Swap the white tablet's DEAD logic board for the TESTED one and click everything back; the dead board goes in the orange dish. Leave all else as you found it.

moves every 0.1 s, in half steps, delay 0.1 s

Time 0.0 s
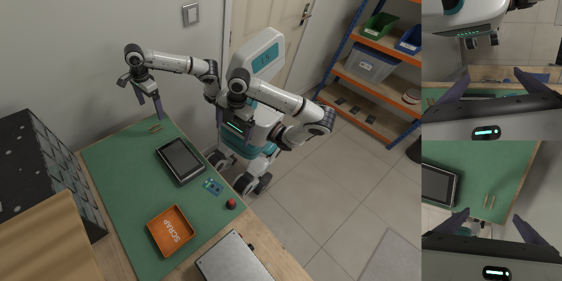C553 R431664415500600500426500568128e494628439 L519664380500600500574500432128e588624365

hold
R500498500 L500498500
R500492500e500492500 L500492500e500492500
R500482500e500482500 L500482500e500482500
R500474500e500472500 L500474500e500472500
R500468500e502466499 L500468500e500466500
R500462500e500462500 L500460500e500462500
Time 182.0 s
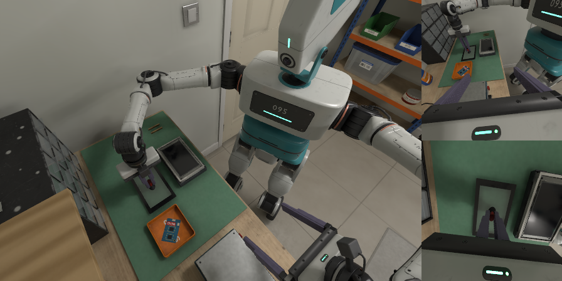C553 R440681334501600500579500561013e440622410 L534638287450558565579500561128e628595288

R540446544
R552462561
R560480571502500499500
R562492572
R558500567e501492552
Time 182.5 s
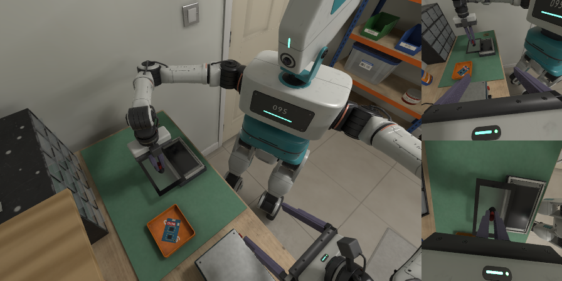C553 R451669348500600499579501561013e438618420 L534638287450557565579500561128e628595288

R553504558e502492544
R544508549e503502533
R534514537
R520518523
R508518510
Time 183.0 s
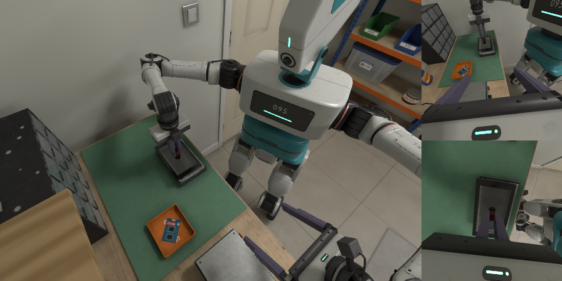C553 R464671363500600500579500561013e439618432 L534638287450557565579500561128e628595288

hold
R500502500
hold
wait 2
R500508500
R500516500
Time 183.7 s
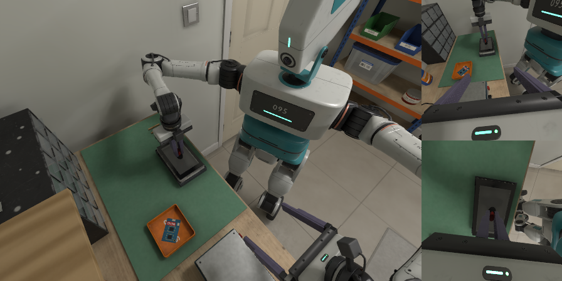C553 R465673364500600500579500561013e439619433 L534638287450558565579500561128e628595288

R500512500
R500504500
hold
hold
hold
R497500499511500488500
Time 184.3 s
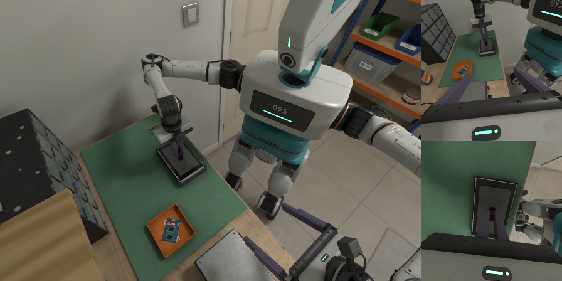C553 R465675364500600500579500561013e439620433 L534638287450558565579500561128e628595288

R497500497521500474500
R494502496523500469500
R495500497523500469500
R495500497520500477500
R498496494513500483500
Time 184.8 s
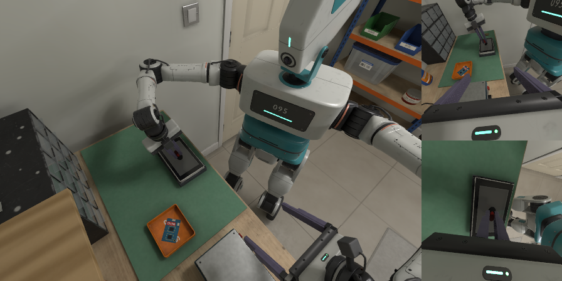C553 R464675363523596518576471558013e438621426 L534638287450558565579500561128e628595288

R509486490
R521482482499500503500
R539486466494500508500
R557494449492500509500
R570498439492500509500e508488436
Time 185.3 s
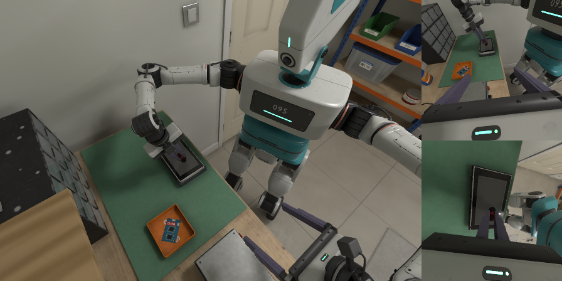C553 R470672357524595519576469558013e439620418 L534638287450558565579500561128e628595288

R575500435492500509500
R577500434492500509500
R579502433491500510500
R578502432491500510500
R576504432492500509500
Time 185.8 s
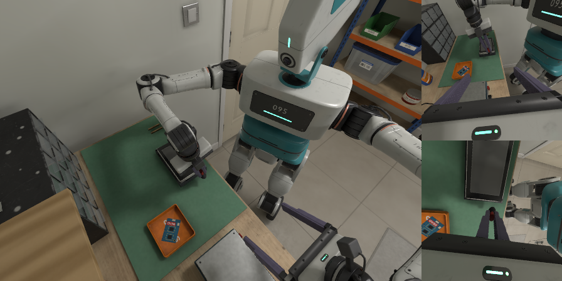C553 R491672339515598512578481560013e443618397 L534638287450558565579500561128e628595288

R576508432492500507500
R575514435490500508500
R569522441491500510500e550492430
R559528449491500510500
R542536461491500510500
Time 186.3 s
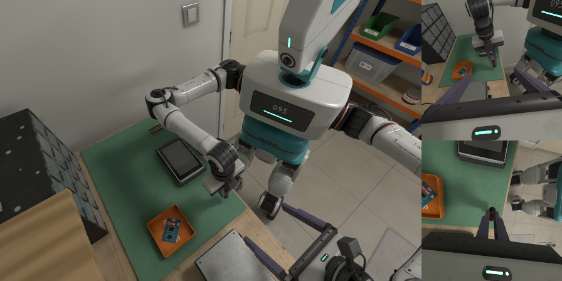C553 R512676322506600505579492561013e456616375 L534638287450558565579500561128e628595288

R525540475492500509500
R511536488
R503526497496500501523
R500514500
hold
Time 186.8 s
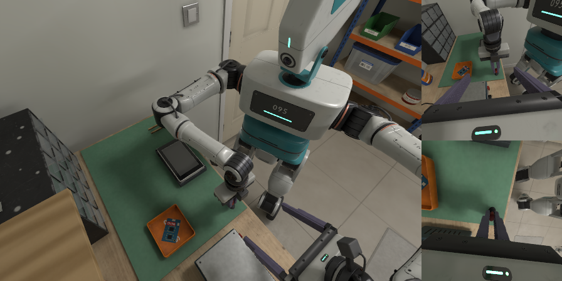C553 R517684317500600501579499561013e462618368 L534638287450558565579500561128e628595288

hold
hold
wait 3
R500482500
R500462500501500502464
R493440504
